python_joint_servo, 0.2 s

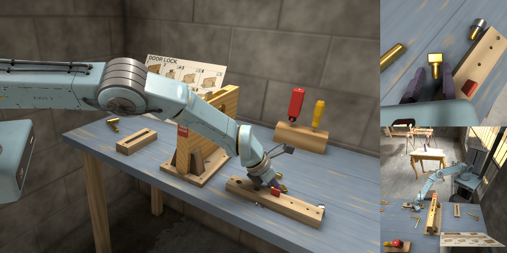R joints 27 82 31 50 103 -28 48, 832 -239 27, 60 -28 -75, -13 -96 26, 37. Torso joints 577. Base. Camera 353 -684 486, 36 83 -42, 92 -38 5
arm.servo_j([0.474, 1.439, 0.540, 0.870, 1.790, -0.483, 0.843])
arm.gripper.move(0.037)
torso.move(0.577)
base.move(0.000, 0.000, 0.000)

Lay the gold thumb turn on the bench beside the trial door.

arm.servo_j([0.469, 1.442, 0.539, 0.865, 1.790, -0.483, 0.846])
